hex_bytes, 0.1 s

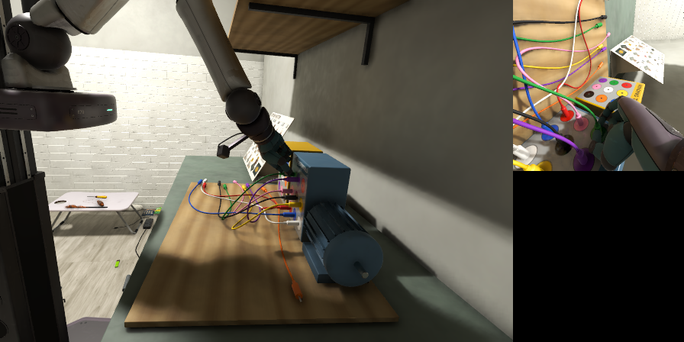R 104 195 695, 74 66 -8, -11 24 96, 1, tips 19 35 106, 19 57 108, 6 45 62, -10 44 55, -22 42 51. Base. Camera 1154, 2 26 97, 100 -6 0

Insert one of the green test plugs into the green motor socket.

8158077E5800800800FFF7FA7928457EA86084B800800800800800800800800800800800800
